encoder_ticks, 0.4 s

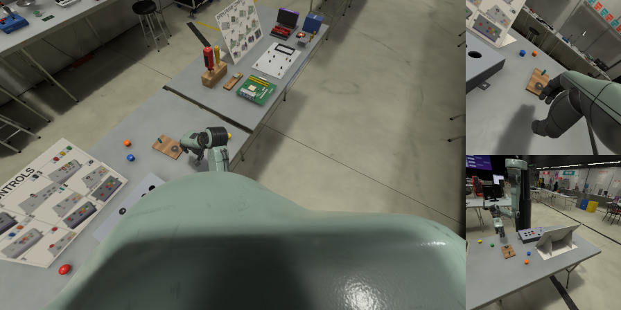R joints 10 0 122 29 -93 -38, 514 41 890, 3 5 -100, 79 61 5, 52, tips 20 20 148, 31 91 150, 8 92 150, -13 48 80. Torso joints 655. Base. Camera 91 -19 1616, 44 -14 -89, -30 -95 0
2163,2049,3437,2381,990,1620,52,20,20,148,31,91,150,8,92,150,-13,48,80,655,0,0,2048

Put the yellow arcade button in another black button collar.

2251,2116,3356,2323,1012,1647,52,20,20,149,31,91,150,8,91,150,-13,48,79,655,0,0,2048
